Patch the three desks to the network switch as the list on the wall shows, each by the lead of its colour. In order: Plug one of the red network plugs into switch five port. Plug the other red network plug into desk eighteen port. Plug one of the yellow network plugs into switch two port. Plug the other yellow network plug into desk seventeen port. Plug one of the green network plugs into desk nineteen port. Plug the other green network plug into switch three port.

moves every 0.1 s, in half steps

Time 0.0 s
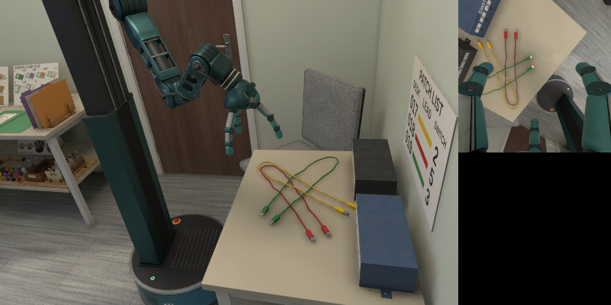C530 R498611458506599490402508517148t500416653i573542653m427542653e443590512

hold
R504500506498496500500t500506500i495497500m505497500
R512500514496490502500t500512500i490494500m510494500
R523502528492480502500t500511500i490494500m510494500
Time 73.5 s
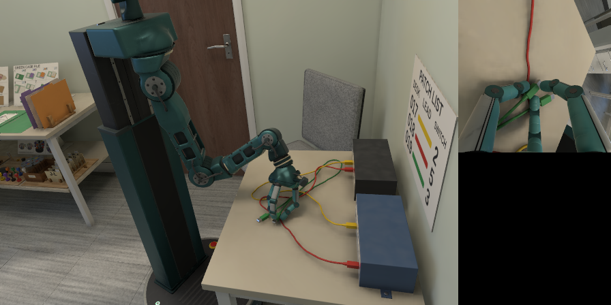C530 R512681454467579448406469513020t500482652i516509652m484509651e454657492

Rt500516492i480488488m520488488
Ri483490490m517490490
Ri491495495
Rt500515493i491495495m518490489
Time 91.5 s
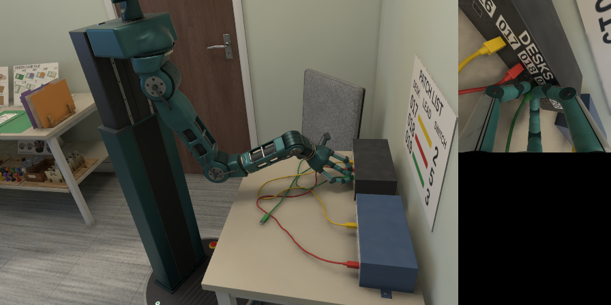C530 R577675487580556477501461408009t500483651i503502645m485509651e468653490

R490490502t500500499
R478482504t500501500
R460472503500504500500
R444466499500510500500t500499500i504502501m499501500
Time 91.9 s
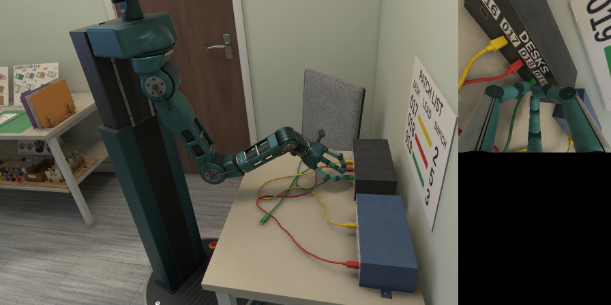C530 R571670487579556476499461408009t500483651i504502645m485509651e465654491

R436468493502524500500t500495501i510506505m497502501
R434474489504540502500t500495501i512507506m496502501
R436480485504550502500t500496501i511506505
R438484483504552502500i507504503m498501501
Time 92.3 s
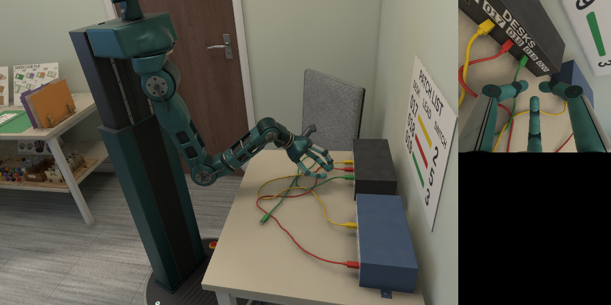C530 R557665484568558456473464411025t500478652i516509651m481511652e456657493

R438490481506552502500i504503502
R436492477506552502500m499501500
R436494475506550504500
R436498475506550504500i501501500
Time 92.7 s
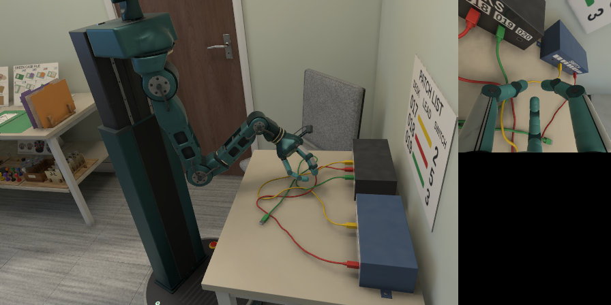C530 R543663479547562437443467425028t500477652i519511652m480511652e451658495

R438500473504552502500
R438500473504552502500
R440502473506552504500
R442504473506550504500
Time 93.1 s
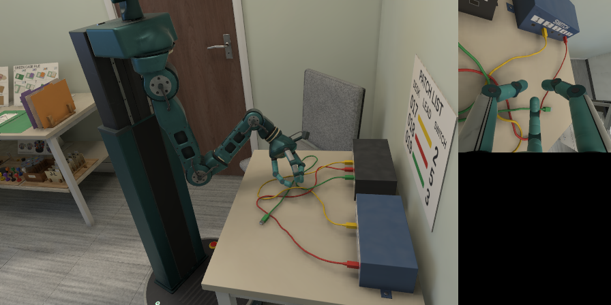C530 R529664472519565427420468450029t500477652i520511652m480511652e450658496

R446506473504550504500
R450508473504552504500
R456508475504552502500
R460510477506550502500
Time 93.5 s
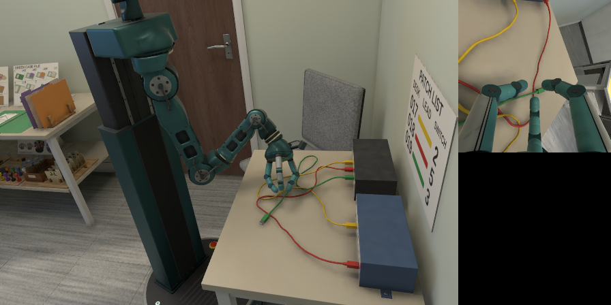C530 R518665467491568427407468481029t500477652i520511652m480511652e452658496

R464510481506550504500
R470512483504550504500
R480512488504544502500
R488512490504538502500
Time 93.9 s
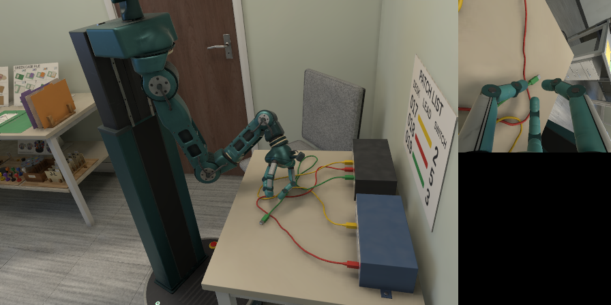C530 R511668464466570438407466513029t500477652i520511652m480511652e458656496

R494510494502528502500
R496508496502520502500
R498504498502512500500
R500502500
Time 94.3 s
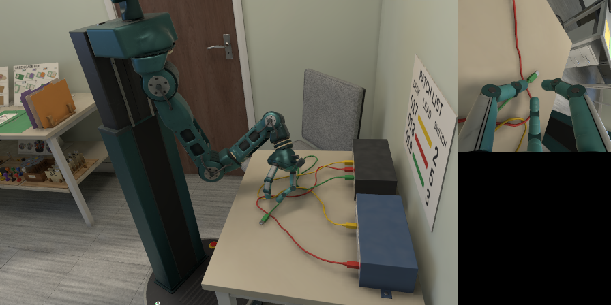C530 R510670463457571444410465524029t500477652i520511652m480511652e462655496

R500502500500502500500
hold
hold
R492506492t500501500i499499500m501500500
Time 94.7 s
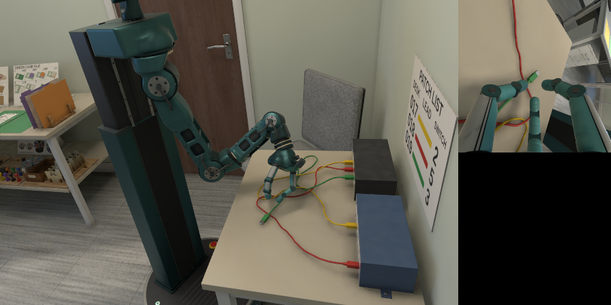C530 R510670463457571444410465525029t500477652i520511652m480511652e462655496

R482512482t500503499i497498499m503498499
R476518474500498500500t500507498i492495497m508495497
R475524470t500501500i499499500m501499500
R475532472t500498501i502501501m498501501
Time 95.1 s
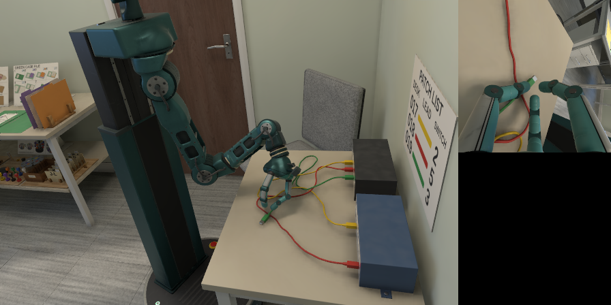C530 R505674458457571444410465524020t500481652i516509651m484509651e456657494

R480536478500498500500
R488532486m498501501
R496526494
R498518498
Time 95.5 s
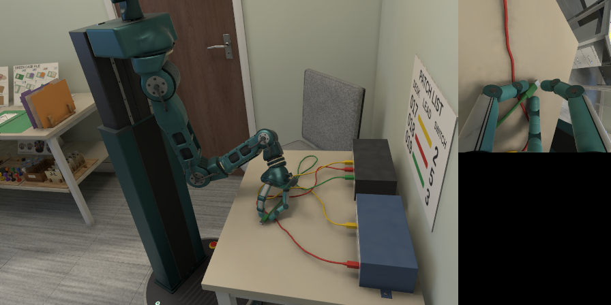C530 R503681455457571443410464524025t500479652i518510652m482511652e450658493

R500510500
hold
hold
Rt500501500i498499500m502499500
Rt500503499i495497498m505497498
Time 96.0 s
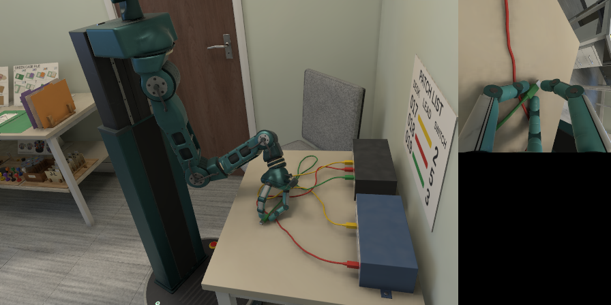C530 R503681455458571443409465524023t500481652i517510652m483510652e450658493

R500504502t500512495i485491492m516491492
Rt500519491i476486485m524486485
R500500500t500515492i482490489m519489488
Rt500509496i498499500m511494494
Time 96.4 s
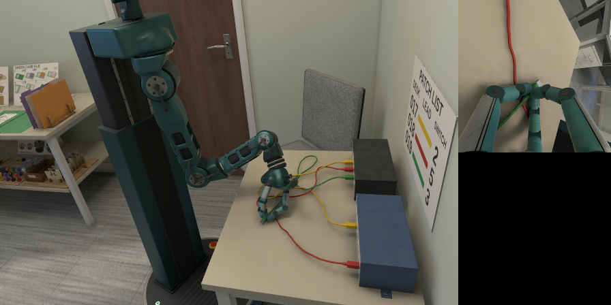C530 R503682455458571443409465524003t500485650i501501643m488507650e450658493

Rt500507497i505503504m509495495
Rt500511495i500500501m515491491
Rt500512494i498499499
Rt500507497i500500501m509494496
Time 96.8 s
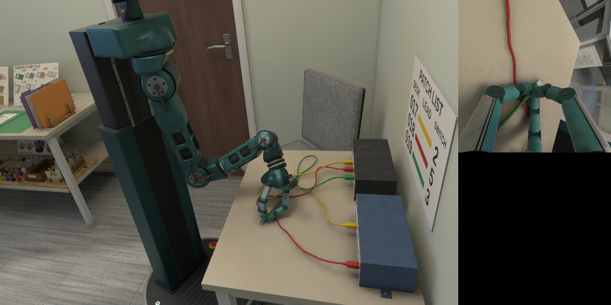C530 R503682455458571443409465524005t500485651i503502645m488507650e450658493

Rt500509496i499499500m512493494
Rt500512495i496498498m515491492
Rt500513494i495497496m516490490
R500498498
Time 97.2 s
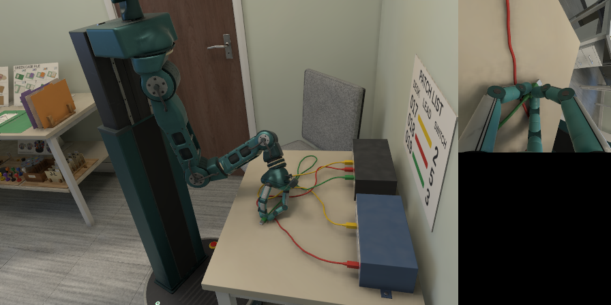C530 R503682455458571443409465524004t500486651i502501645m488507651e450658493

R504488494m516490489
R508474488500498500500t500513493i497498498m516490489
R514460478500488500500
R519452472500476500500i498499499m516489489
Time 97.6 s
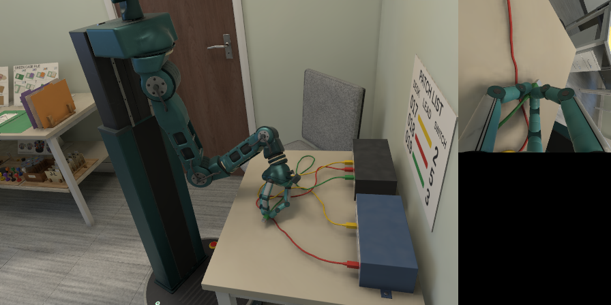C530 R505675452461571441408465518003t500486651i501501644m488507651e452658493

R523456470500462500500m516489489
R525466470500452500500m516489489
R525476472500448500500i498499500m516489490
R525482472498448500500m516489490
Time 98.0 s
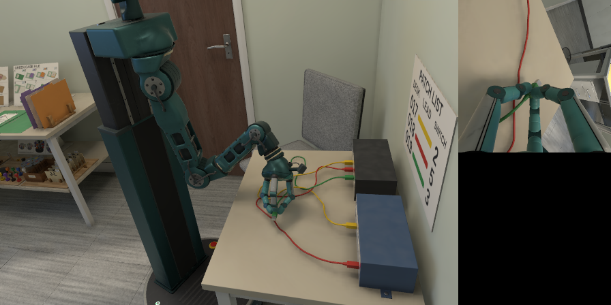C530 R511669446483571431408465486003t500486651i501501644m488507651e451658492

R527486472498448500500m516489490
R529490471500448500500m516489489
R529496471500448500500t500514492i498499498m517488488
R531498471500448500500m517488488
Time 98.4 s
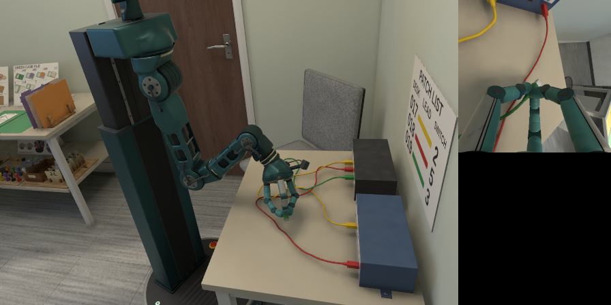C530 R518667439510571430420464453003t500486651i501501644m488507651e448658490

R533500471500446500500t500513493i499499500m516488489
R535502469500446500500t500514492i498499499m517487488
R537506469500448500500m517487488
R537508471500448500500m517487488
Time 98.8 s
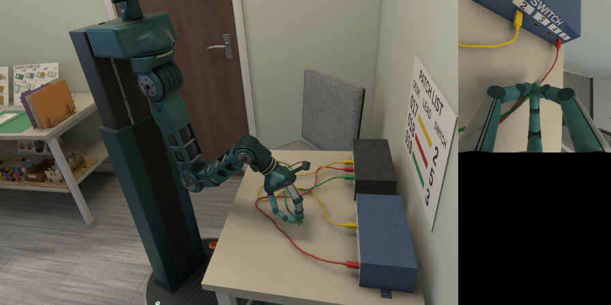C530 R526668433536571439443464426003t500486651i501501644m488507651e449658486

R539508471500446500500m517487488
R539510471500446500500m517487488
R539510471500448500500t499516491i496498498m519485486
R541512473500448500500t499518489i493496496m522484483
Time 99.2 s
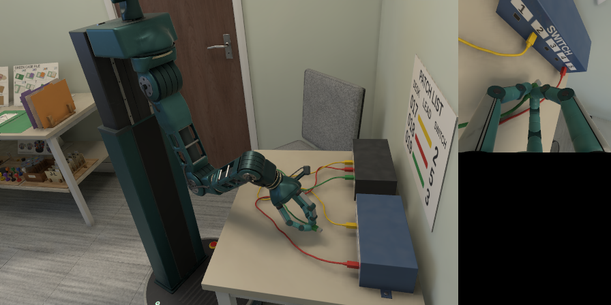C530 R535670428557570457476464410003t500486651i501501644m488507651e455655478

R545512473500448500500t499519489i492496495m523483482
R547512473500450500500t499517490i495497497m520485484
R550512475500458502500t499515492i498499499m518486487
R552512477500470502500t499514492i499500500m516486488
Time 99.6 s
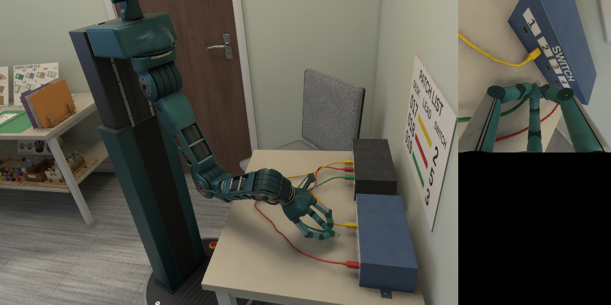C530 R546673423567571478507464407003t500486651i501501645m488507651e464650465

R544510483500484500500t499514492m517486488
R532508489t499516491i496498498m519485486
R520504494t499515492i498499499m517485487
R510500496t499513493i500500501m515486489
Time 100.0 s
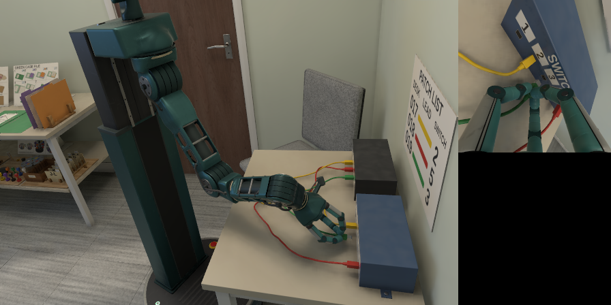C530 R552674421568571481511464407003t500486651i501501645m488507651e470645461

R504500498t499513493m515486489
Rt499513493m515486489
Rt499514493m515486489
Rt499514493m515486489
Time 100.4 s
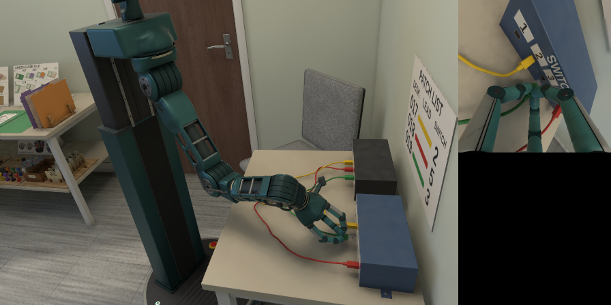C530 R552674420568571481511464407004t500486651i502501646m488507651e470645460

Rt499514492i499500499m515486488
Rt499514492m515486488
Rt499514492m515486488
Rt499514493i499500500m515486489
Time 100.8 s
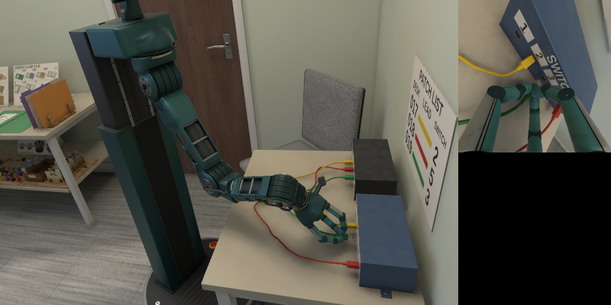C530 R552674420568571481511464407004t500486651i502501645m488507651e470645460

Rt499514493m515486489
Rt499514493m515486489
Rt499514493m515486489
R502500498500500496500t499514493m515486489
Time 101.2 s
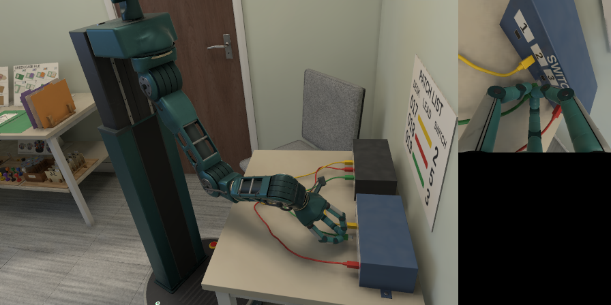C530 R552674420568570481511464407004t500486651i502501645m488507651e470645460

R508502496500498488500t499514492m515486489
R510502496500498486500t499514492m515486489
R510500496t499514492m515486489
R510500496t499514492m515486489
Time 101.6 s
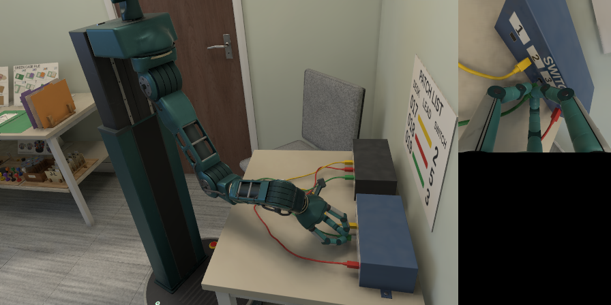C530 R554674420573565481509464407004t500486651i502501645m488507651e469646461

R512498496t499514492m515486488
R510500498t499514492m515486488
R510500498t499514493m515486489
R510500496t499516491i497499498m518484487
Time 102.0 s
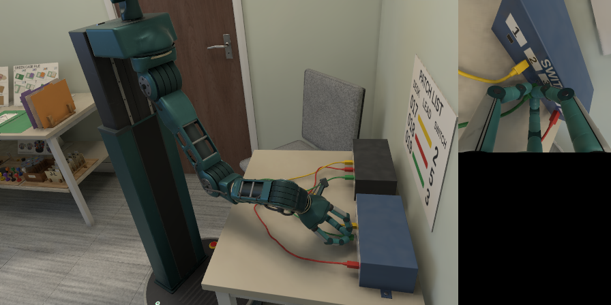C530 R556674419573566482509464407004t500486651i502501646m488507650e470645460

R510500496t499518489i494497496m520483484
R510500496t499520488i492496494m522482482
Rt499520488i492496495m522482482
Rt499520488m522482482
R506502498t499520488m522482482
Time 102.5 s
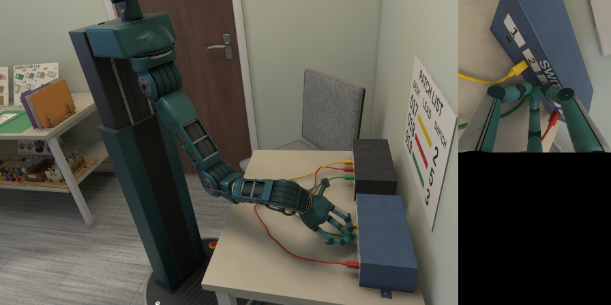C530 R557674419573566482509464407003t500486651i502501645m488507650e471644459

Rt499520488i493496495m522482482
Rt499520488i492496495m523481482
R510502496t499520487m523481481
R514502496t499521488m523481481
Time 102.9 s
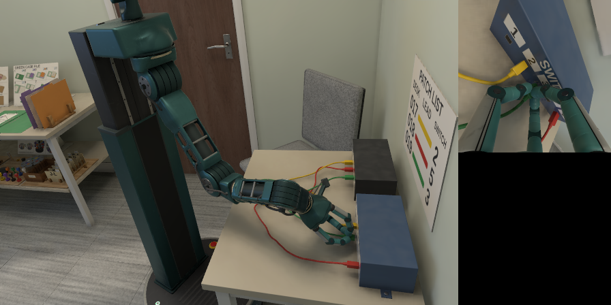C530 R557674419573566482509464407003t500486650i502501645m488507650e471644459

R516502494t499521488m523481481
R520502494t499520488i492496495m523481481
R522504494t499520488i492496495m523481481
R524504494500500498500t499521488i493496496m523481481
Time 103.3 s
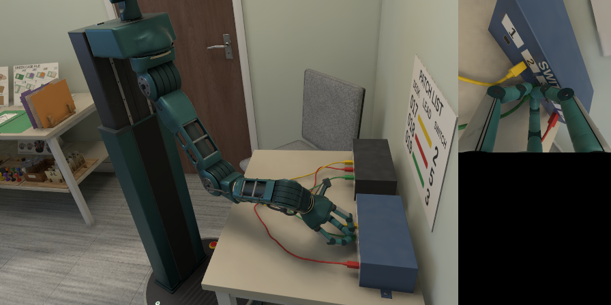C530 R557674419573566482509464407003t500486650i501501644m488507650e472643459

Rt500519489i489493491m524486483
R516502496
R516502496
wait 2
R506502498
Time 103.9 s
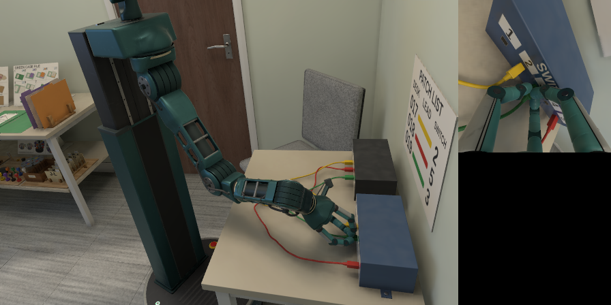C530 R559674419573566482509464407002t500486650i501500644m488507650e473643458

R496500502
R494500502i490494493
Ri492495494
R496500502t500513493i498499499m517490489
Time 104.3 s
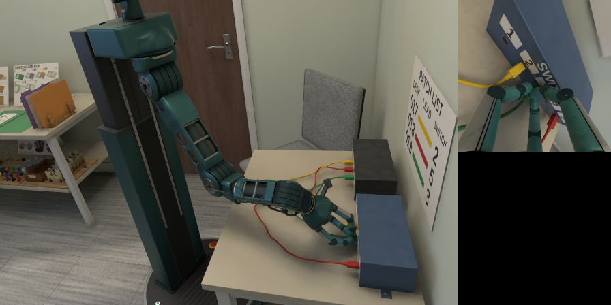C530 R558674419574565482509464407002t500486650i500500643m488507650e472644459

Rt500514492i496498498m519488487
Rt500515492i495497497
Rt500507497i498499499m509494495
Rt500499500i501500500m500500501
Rm499500500
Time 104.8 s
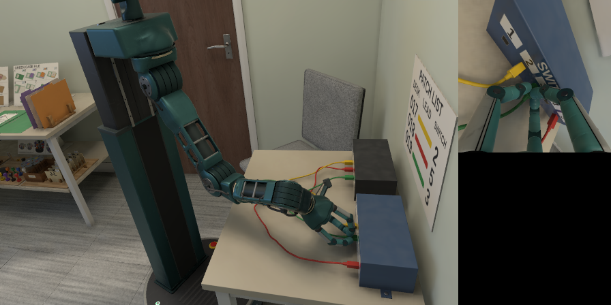C530 R558674419574565482509464407004t500484651i500500644m486508652e472644459

Rt500499499i502501500m499501499
Rt500499499
hold
R494494502
R486484504
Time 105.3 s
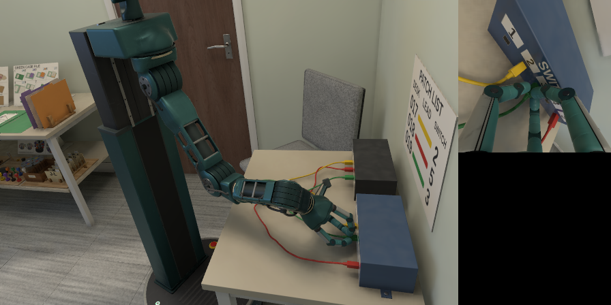C530 R557674419573565482509464407008t500483650i502501644m485509651e471644459

R476472510
R466462513i503502501m499500500
R454456521500504494500t500492501i515508505m493504501
R447452527498508490500t500485502i522513507m487508502
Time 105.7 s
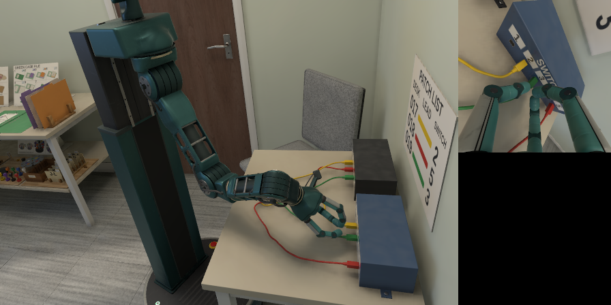C530 R550667422574564481507464407013t500481651i506504645m483510651e467647462

R443454535498510486500i520512506
R441456541498510484500t500492501i514508504
R447466541500508484500m497502500
R457474537500506488500i504502501m498501500
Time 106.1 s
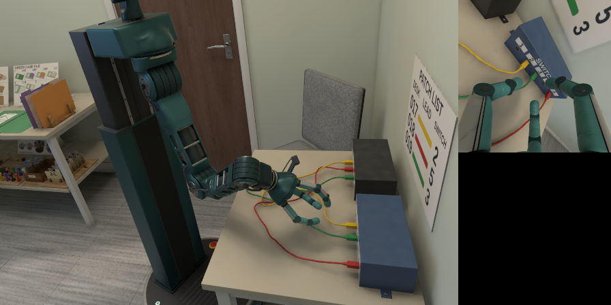C530 R538657430579556475497462407047t500467652i527515652m472516652e456654471

R469484527500506492500
R480490520500504494500
R490494510500502496500
R496498504500502496500
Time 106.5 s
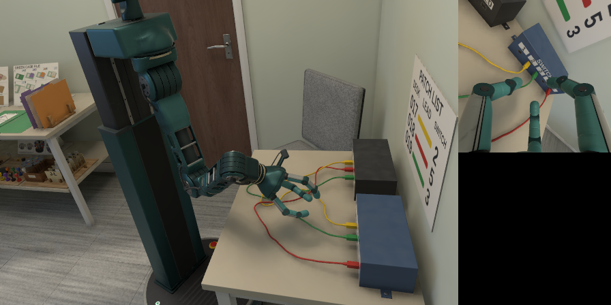C530 R533655434581552472492463408049t500467653i528516652m471517652e452656476

hold
hold
hold
hold
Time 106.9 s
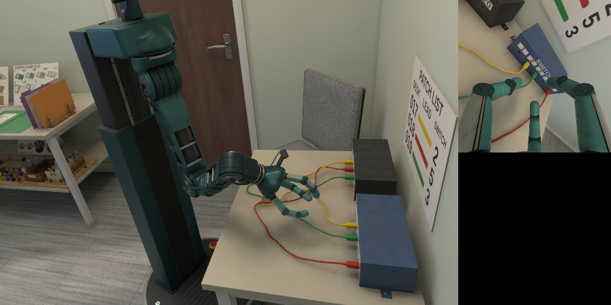C530 R533655434581551472491463408049t500467653i528516652m471517652e451656477

hold
hold
hold
hold
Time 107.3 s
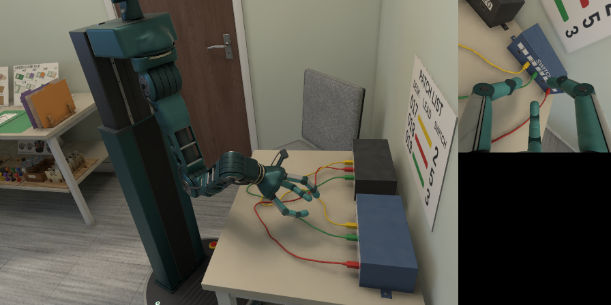C530 R533655434581551472491463408049t500467653i528516652m471517652e451656477

hold
hold
hold
hold
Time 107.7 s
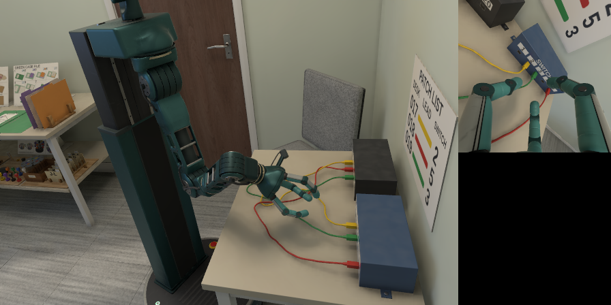C530 R533655434581551472491463408049t500467653i528516652m471517652e451656477

done
